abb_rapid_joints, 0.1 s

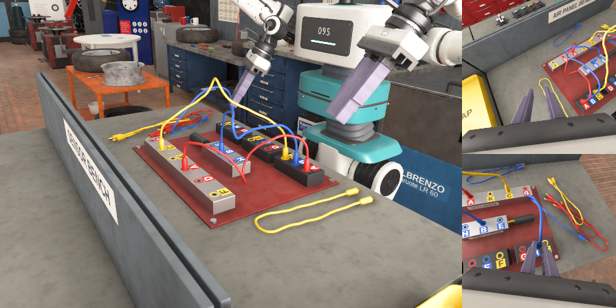R joints 126 26 -117 139 84 -80 132, 367 -149 1005, 43 -21 -88, -40 -92 2, 13. L joints 110 85 -85 109 99 -79 2, 482 384 1134, 51 -23 -83, -41 -91 0, 30. Torso joints 386. Base. Camera 1001 838 1342, -49 -77 -41, -85 53 1
T_ROB_R: MoveAbsJ [126.4,25.7,-116.6,138.8,83.7,-79.7,132.2], vmax, fine, tool0;
T_ROB_R: g_MoveTo 12.9;
T_ROB_L: MoveAbsJ [110.3,84.9,-85.3,109.1,99.1,-78.5,1.8], vmax, fine, tool0;
T_ROB_L: g_MoveTo 29.5;
Set_torso [385.5];
Set_base [0.0,0.0,0.0];

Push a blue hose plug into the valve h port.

T_ROB_R: MoveAbsJ [123.1,14.9,-120.0,139.7,74.9,-83.1,147.3], vmax, fine, tool0;
T_ROB_R: g_MoveTo 0.0;
T_ROB_L: MoveAbsJ [110.3,84.8,-85.2,109.2,99.1,-78.6,1.9], vmax, fine, tool0;
Set_base [0.1,0.0,0.0];
